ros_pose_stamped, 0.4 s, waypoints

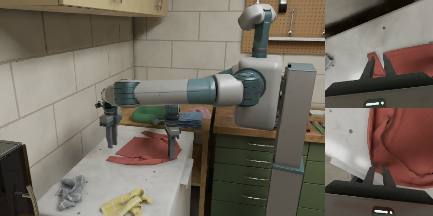R 418 98 19, 0 0 -100, 57 -82 0, 25. L 701 201 70, 0 0 -100, -1 -100 0, 31. Base. Camera -35 1243 665, 38 -87 -30, -91 -40 1
right_pose: {position: {x: 0.4184, y: 0.0979, z: 0.0193}, orientation: {x: 0.954, y: 0.300, z: 0.001, w: 0.001}}
right_gripper: {position: 0.0247}
left_pose: {position: {x: 0.7014, y: 0.2005, z: 0.0701}, orientation: {x: 1.000, y: -0.004, z: 0.000, w: 0.001}}
left_gripper: {position: 0.0309}
base: {forward: 0.0000, left: 0.0000, turn_left: 0.000}

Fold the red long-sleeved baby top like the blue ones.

right_pose: {position: {x: 0.3973, y: 0.1103, z: 0.0480}, orientation: {x: 0.954, y: 0.300, z: -0.001, w: 0.001}}
right_gripper: {position: 0.0271}
left_pose: {position: {x: 0.7015, y: 0.2005, z: 0.0701}, orientation: {x: 1.000, y: -0.003, z: 0.000, w: 0.001}}
base: {forward: 0.0000, left: -0.0001, turn_left: 0.000}
